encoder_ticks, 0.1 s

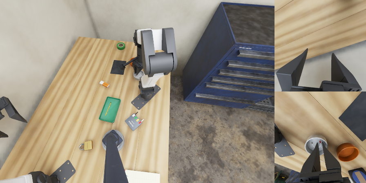R joints -36 -18 141 57 90 56, 205 -361 30, 1 -1 -100, 100 -4 1, 13. L joints 10 4 96 81 88 12, 297 241 145, -1 -3 -100, -3 100 -3, 75. Camera -115 -46 626, 33 -33 -88, -71 -70 0
1639,1839,3651,2696,3074,2688,13,2167,2088,3137,2969,3050,2183,75

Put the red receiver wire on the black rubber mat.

1639,1852,3669,2667,3077,2689,13,2167,2088,3137,2969,3050,2183,75
